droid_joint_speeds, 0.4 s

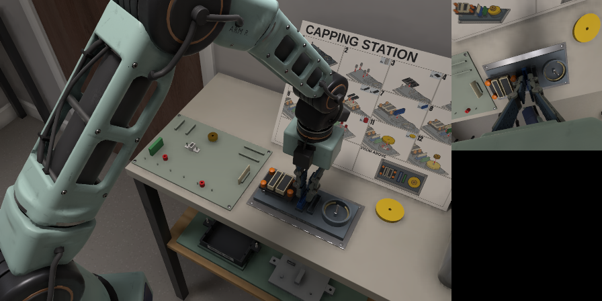R joints 55 39 1 102 -1 39 -19, 321 -405 50, 0 0 -100, -57 -82 0, 8. Torso joints 334. Base. Camera -205 -255 775, 67 1 -74, -5 -100 -6

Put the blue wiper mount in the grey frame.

[0.00, 0.02, 0.00, 0.00, 0.00, -0.02, 0.00, 1.00, 0.000, 0.000, 0.000, 0.000]
